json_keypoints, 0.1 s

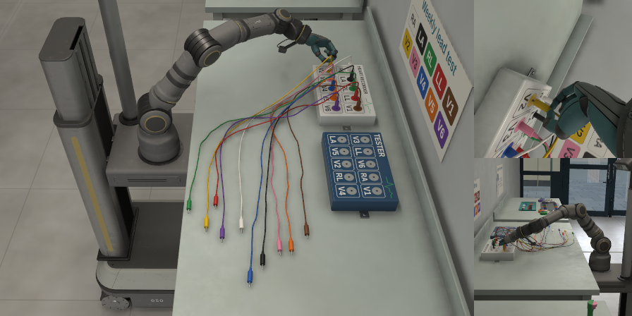R 623 192 933, 51 -70 -50, 78 62 -7, 0, tips 15 32 89, 16 48 91, 5 36 59. Base. Camera 332 -1189 1917, -1 69 -72, 100 1 -1
{"arm": {"points": [562.0, 276.7, 992.4, 615.0, 186.1, 933.5, 630.7, 198.4, 932.1], "thumb": [15.1, 32.3, 89.4], "index": [16.3, 47.7, 91.0], "middle": [5.1, 36.4, 59.4]}, "base": [0.0, 0.0, 0.000]}

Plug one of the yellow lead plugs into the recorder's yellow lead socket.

{"arm": {"points": [562.7, 275.6, 980.6, 615.2, 184.8, 921.6, 630.9, 197.1, 920.0], "thumb": [16.1, 41.3, 85.4], "index": [16.9, 38.5, 86.1], "middle": [5.1, 36.4, 56.4]}, "base": [-0.1, 0.0, 0.000]}
